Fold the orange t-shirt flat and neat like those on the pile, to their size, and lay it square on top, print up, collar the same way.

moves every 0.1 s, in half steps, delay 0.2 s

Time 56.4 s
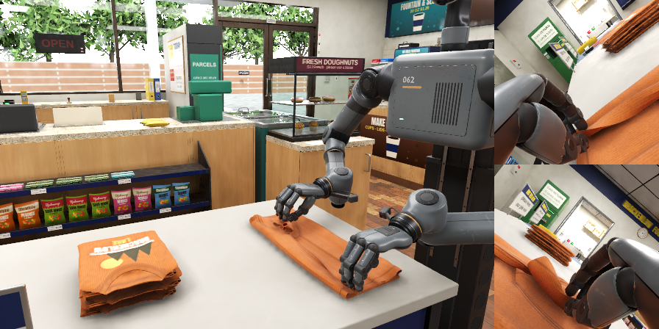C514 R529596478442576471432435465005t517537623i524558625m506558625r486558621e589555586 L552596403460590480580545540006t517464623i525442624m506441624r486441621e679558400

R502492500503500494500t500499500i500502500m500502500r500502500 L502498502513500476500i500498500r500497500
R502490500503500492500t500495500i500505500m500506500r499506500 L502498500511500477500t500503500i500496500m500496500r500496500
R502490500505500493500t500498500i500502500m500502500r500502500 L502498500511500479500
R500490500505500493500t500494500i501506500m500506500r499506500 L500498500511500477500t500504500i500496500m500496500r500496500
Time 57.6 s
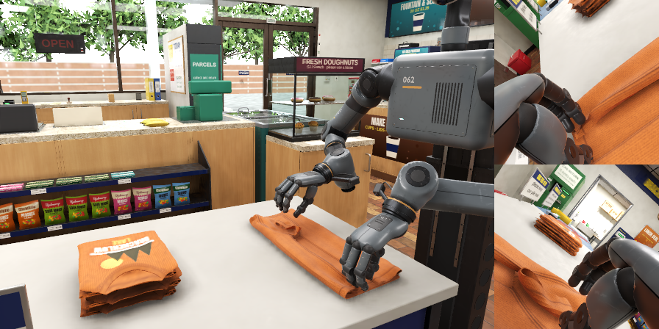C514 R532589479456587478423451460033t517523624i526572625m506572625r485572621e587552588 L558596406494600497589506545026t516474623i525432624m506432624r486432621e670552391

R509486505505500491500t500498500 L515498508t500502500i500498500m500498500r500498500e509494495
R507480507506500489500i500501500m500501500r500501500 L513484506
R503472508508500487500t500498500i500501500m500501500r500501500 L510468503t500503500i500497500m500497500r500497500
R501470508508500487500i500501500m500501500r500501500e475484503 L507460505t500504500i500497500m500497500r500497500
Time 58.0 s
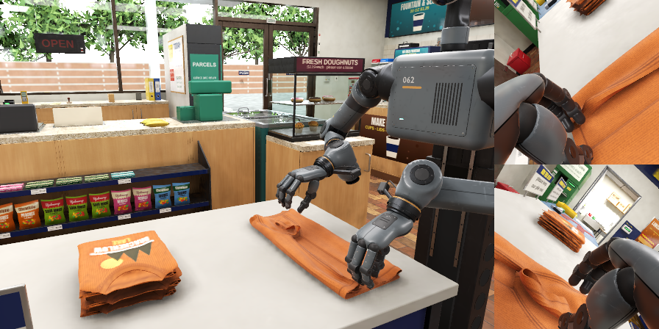C514 R534587480461590480420457459036t517521624i526573625m506573625r485573621e587551589 L561595408495600497589506545027t516475623i526431624m506431624r485431621e672551391

R501470508508500487500i500501500m500501500r500502500 L505460505i500497500m500497500
R501470510508500487500t500499500i500501500m500501500r500501500 L506458503t500504500i500496500m500496500r500496500
R503472508506500487500 L506462503
R503482506 L504476503
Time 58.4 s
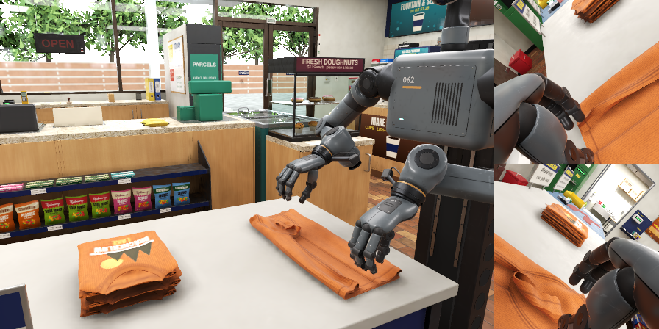C514 R534580483472595486416469457039t517519624i526574625m506575625r485575621e581548590 L563586409495600497589506545036t516479623i526427624m506427624r485427621e672549389

R502494502502500498500
hold
hold
hold
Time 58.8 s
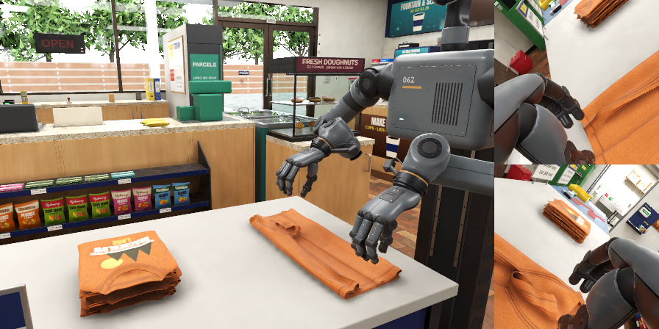C514 R535578484475596488415472456040t517519624i526575625m506575625r485575621e580547590 L564583409495600497589506545039t516481623i526425624m506425624r485425621e672548388

hold
R500498500t505502500i500504500m500501500
Rt530516498i502520499m500512502r500505501
Rt549537486i504541493m500534502r498524500
Rt547556469i506556478m500563487r496544494
Rt520564457i505545475m500561477r495556480
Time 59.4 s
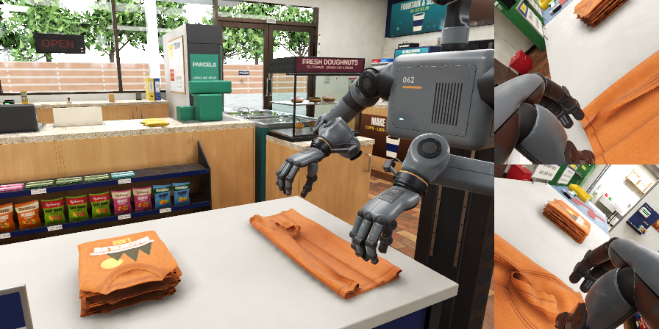C514 R535577483475596488415472456041t526522624i527581625m506578625r485576622e580547590 L564583409495600497589506545039t516481623i526425624m506425624r485425621e672548388

Rt493550464i503523483m500535481r496543478
Rt486528480i501507493r498520487
Rt488511493i501505495m500507493r499509491
Rt493505497
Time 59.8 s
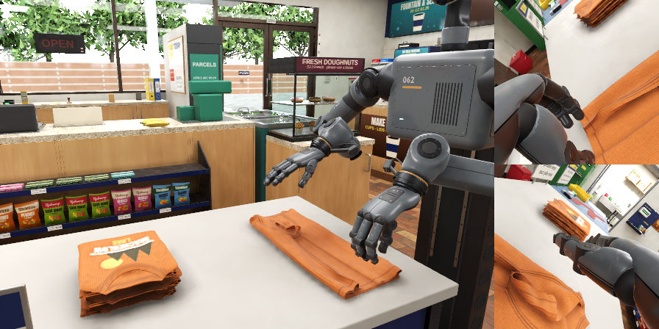C514 R535577483475596488415472456035t572590582i533638602m506645609r479635606e580547590 L564583409495600497589506545039t516481623i526425624m506425624r485425621e672548388

Rt496502499 Lt505498501i500496500m500499500
Rt498502499m500502498r500502498 Lt528485499i502480499m500487503r500495501
Lt549464487i504460493m500462501r498476501
Lt548445470i506445478m500441490r496456494
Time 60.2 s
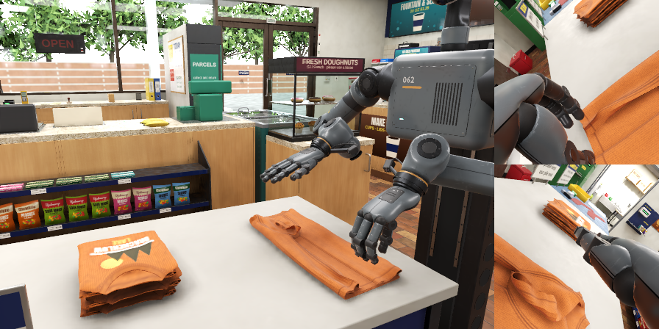C514 R535577483475596488415472456029t558603575i533643597m506652602r478644598e580547590 L564583409495600497589506545040t520480624i526423625m506424625r485425621e672548388

Lt522437457i505458479m500445481r495444480
Rt496501500 Lt495449463i503477484m500462477r496457477
Li501491492m500482485
Rt496502500i500497503 Lt489488492i501494493m500491491r499491491
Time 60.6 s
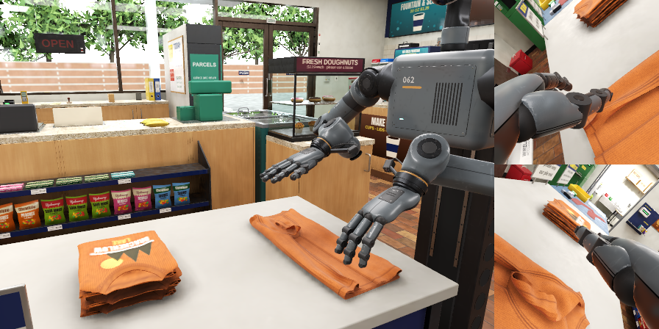C514 R535578483475596488415472456029t559603574i533643597m506653601r478645597e580547590 L564583409495600497589506545043t575428596i532369608m506367618r481380616e672548388

Rt494503500 Lt494495498i501495494m500496496
R501510490t498501500 L500508502500500502500t496497498
R506528471498500502500t504499500i500501499 L499522506495500509500t497498499r500499499
R508540457497500504500t503499500 L499534508492498513500
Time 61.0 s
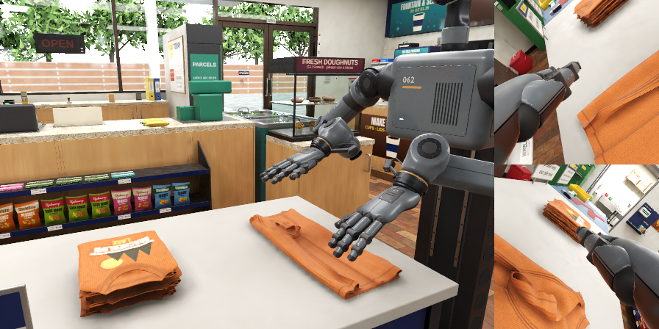C514 R535577483475596488415472456026t557604574i533640599m506653601r478645597e580547590 L564583409495600497589506545029t561399575i533359598m506348602r478357598e672548388

R508544453497500506500t501500500i500502497 L499536510492500515500
R510544453497500506500t499500500 L499536510492500517500
R510544453497500504500t501500500e499530460 L498536512492500517500
R508544453497500504500t499500500i500501499 L498536512492500515500
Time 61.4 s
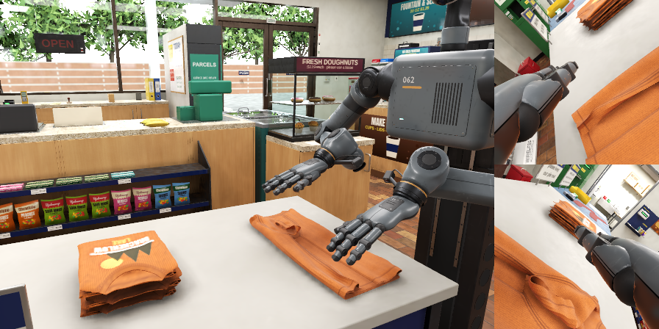C514 R536585475473595486415469457028t559603574i533641598m506653601r478645597e581554582 L563589410487599493588515545028t558397574i533357596m506347601r478355597e675551391

R508544453497500506500 L498538512494500515500
R510544455497500506500 L499538510494500517500e517514522
R508542455495500505500 L499536510492500517500
R507540465 L501534508492500511500
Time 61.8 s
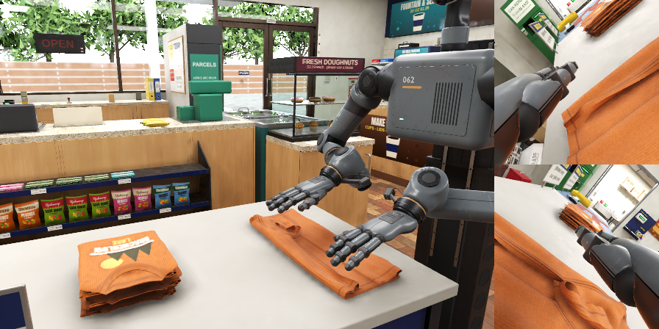C514 R538595465469594485416466457028t558603574i533643596m506653601r478645597e581561573 L562596412475596487586528544028t558397574i533357596m506347601r478356597e680555397

R504536482 L501532506497500506500
R500534498 L500530502
R500532502 L500528500
R500530500e498500500 L500526500
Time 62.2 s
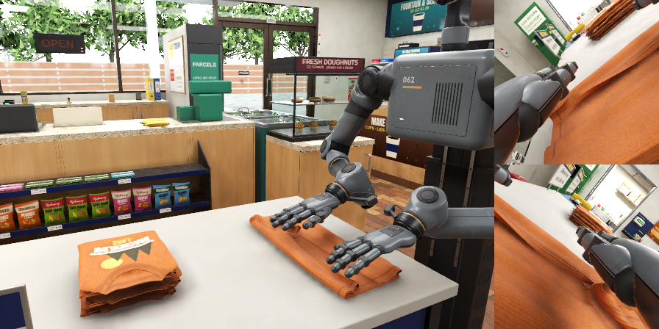C514 R539603458467593483417463458028t557603574i533643596m506653601r478645597e583565566 L562604414467593483583537542028t558397574i533357596m506347601r478356597e682558401

R500530500e496500497 L500526500
R498532500 L500528500
R500532500 L500528500
R502524500 L502522500
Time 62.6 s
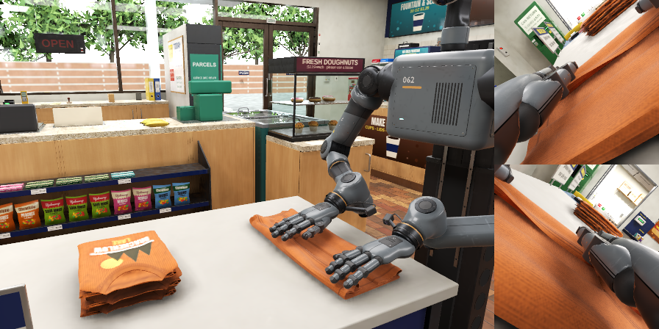C514 R539611458467593483417463458028t557603574i533643596m506653601r478645597e583565566 L561610414467593483583538542028t558397574i533357596m506347601r478356597e682560404

R502512502
R500504502 Li500500501
Rr500499501
Li500501502r500501500
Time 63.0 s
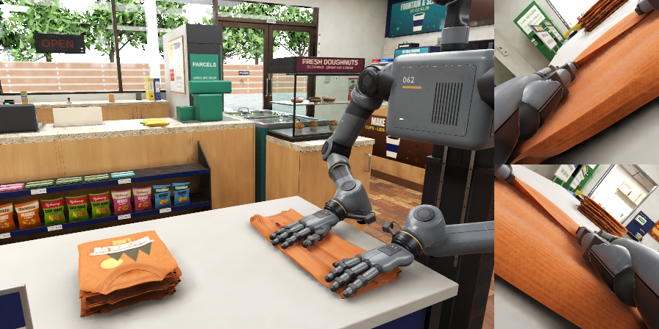C514 R539615458466593483417462458029t557603574i533643596m506653601r478645596e584566565 L562614414466593483582538542029t558397574i533357595m506347601r478355597e682561405

Ri500499502m500499501 Li500501501
R500496502r500499501 L498496500i500502502m500501501
R497466508i500498502 L495466507i500501501e496492487
R490440517r500499501 L490440517i500501500
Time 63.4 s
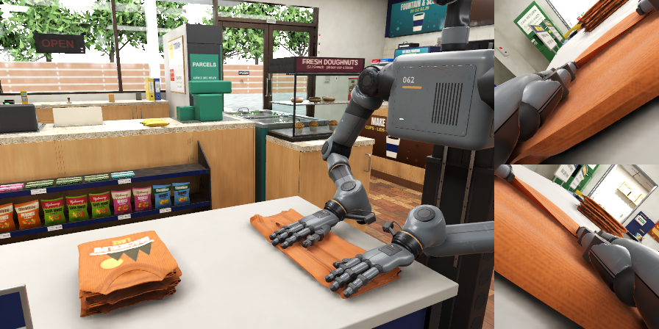C514 R539615458466593483418462458029t557603574i533644595m506653601r478645596e584566565 L562614414466593483582538542029t558397574i533357596m506347601r478356597e682561405

R481450534 L481450534i500501500
R475476551i500501499e489472549 L473476553
R472490559r500501499e491466553 L468490560i500496495
R472498557e495468550 L470498557
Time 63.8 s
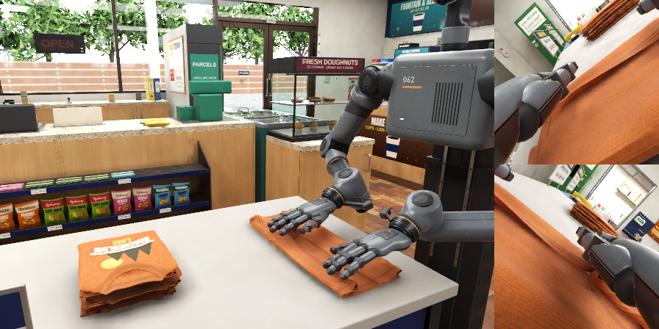C514 R537606462467593483417463458027t557603574i533642597m506652602r478644598e583563570 L560605418466593483582538542026t558397574i533361601m506348602r478356597e680560404

R483522538e502482529 L481520538
R492544517e507500507 L492544517
R499552504e509508493 L499552504i500501500
R500546500 L500544500i500497496
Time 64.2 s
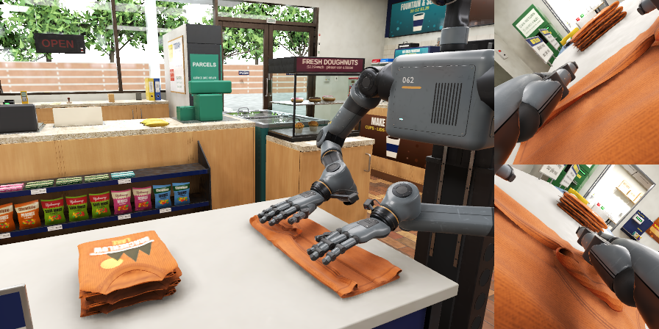C514 R531608474467593483417463458028t557603574i533643597m506652602r478645597e582557580 L554607429467593483583537542026t558397574i533360600m506348602r478356597e672566410

R500526500 L500526500
R500504502500500500500 L502506502i500497495
R497468508t501500500m500499501r500499501 L497470508i500500499m500500501
R492438517 L490438515i500500499e489498492
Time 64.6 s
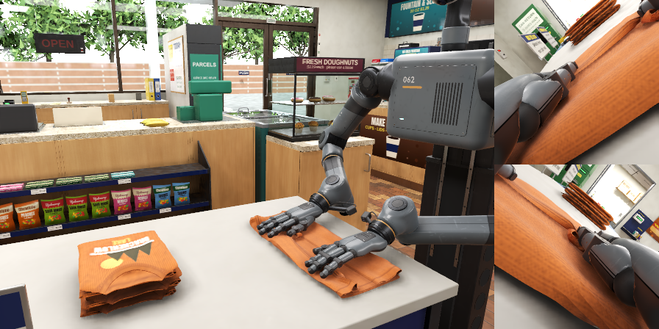C514 R531615474466593483418462458029t557603574i533643596m506654600r478645596e583559578 L553614430466592482582539542028t558397574i533358598m506347601r478356597e671567412

R485446536 L481446534i500500499
R479474554e492456547 L475474553i500501500
R475490563 L470490561i500497496m500499499
R474496559 L470496557m500499498
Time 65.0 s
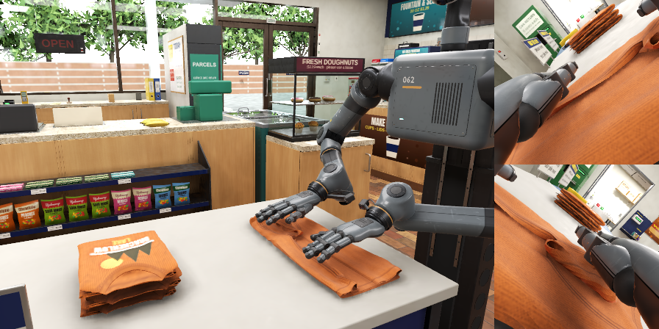C514 R530606478467593483417462458028t559603574i533643597m506653601r478644597e582554584 L552605433466593483582538542027t558397574i533360601m506347601r478356597e669567412

R483522538 L481522538
R494546515 L492546517500502500500
R499552504 L499552504m500498498e496502501
R500544500 L502544500m500499498e496500497
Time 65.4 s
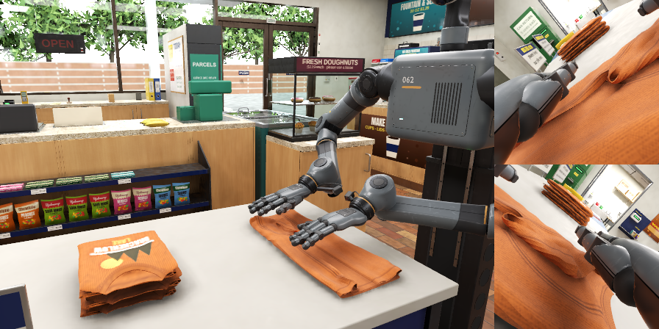C514 R525607490467593483417463458028t559603574i533643597m506653601r478644597e583546592 L546606445467593483583537542026t558397574i533360600m506348603r478356597e661570419

R500526500 L500524500i500501500
R502502500 L502504500i500501500m500498497
R505466505t499500500e490480515 L508468501i500500499
R511434508e488464527 L515438506i500497495m500498497
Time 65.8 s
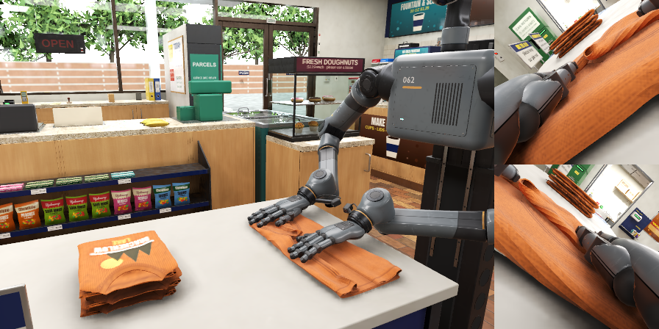C514 R525615490466593483418462458029t558603574i533643596m506653601r478644597e585550590 L546614445466592483582539542027t558397574i533359599m506347602r478356597e660571420

R532442516e504464531 L534444517m500498498
R553472527e522472531 L557472528i500496495m500499498
R563490530e532476531 L566490533i500501500
R563492530e533474529 L566492533m500498497
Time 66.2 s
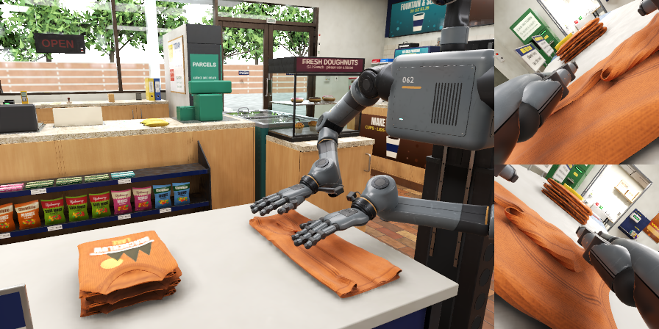C514 R530605493467593483417463458028t557603574i533643597m506653601r478644597e586543596 L551604448466593483583538542027t558397574i533359599m506348603r478356597e666570419

R561494530e531472528 L564492533i500497496m500497497
R557494530 L559494530
R534496519 L536496519
R511500506 L513500506m500499498
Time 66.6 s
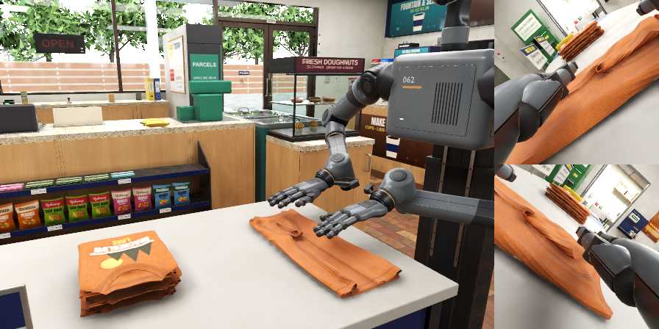C514 R542603498467593483417462458028t557603574i533643597m506653601r478644597e591538601 L564602454466593483583538542025t558397574i533362602m506348604r478356597e674570420

Lm500500499
Li500501500m500501500
Li500498497
Li500501500
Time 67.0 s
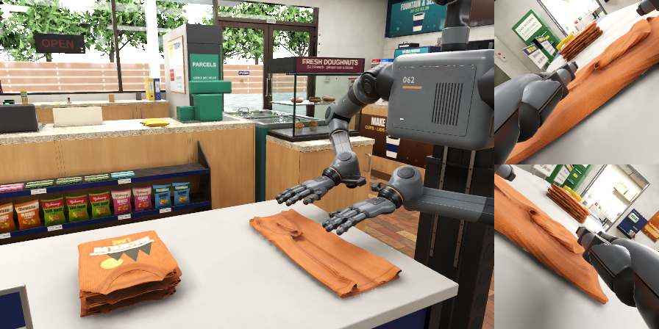C514 R546603501467593483417463458028t557603574i533643597m506653601r478644597e594536603 L569602457466593483583538542027t558397574i533360600m506347601r478356597e677570421

R511500506 L509500505i501496495
R526506514 L526506514
R540510521 L540508521
R544510522 L545508524
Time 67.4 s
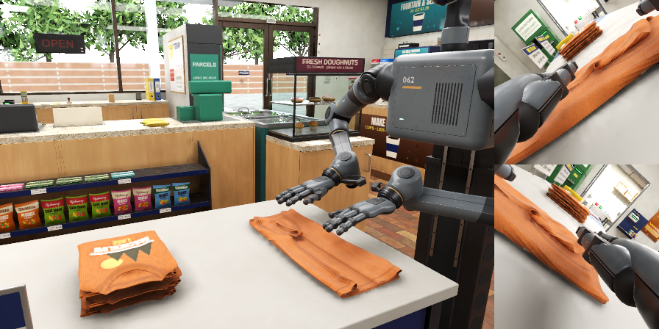C514 R548603502467593483417463458028t557603574i533643597m506653601r478644597e595535604 L570602457467593483583537542026t558397574i533362602m506347601r478356597e679569421

R534520517 L536520517
R515538508e507510495 L515540506e504498497
R502548502e500522488 L502550500e493500495
R498548500 L498548500
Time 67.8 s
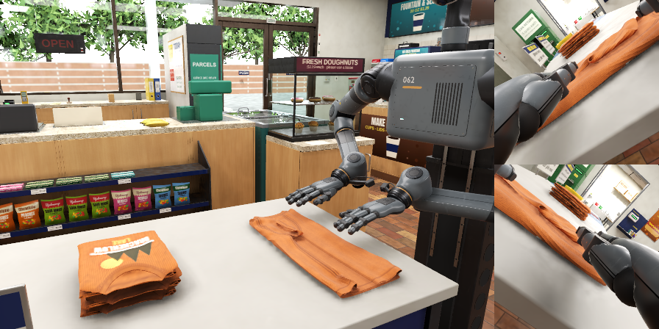C514 R555606505467593483417462458028t557603574i533643597m506653601r478644597e599534605 L578605461466593483583538542026t558397574i533360600m506347601r478356597e684569422

R500536500 L500536500
R502516500 Li500497496
R503484496 L503486496i500500499m500500501
R506446489 L506448489i500500499
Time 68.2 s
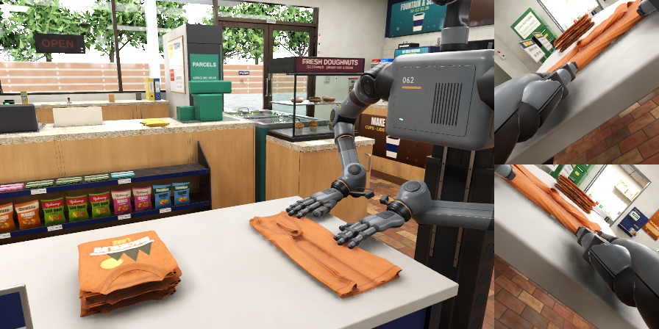C514 R555615506466593483418462458029t557603574i533643596m506654600r478645597e599538603 L578614461466592483583538541028t558397574i533359598m506347600r478356597e682569422

R512436473 L512438473i500500499
R524462457 L524462455i500496495e527476463
R530484441 L530486443e533468452
R530492437 L530492439e537462452
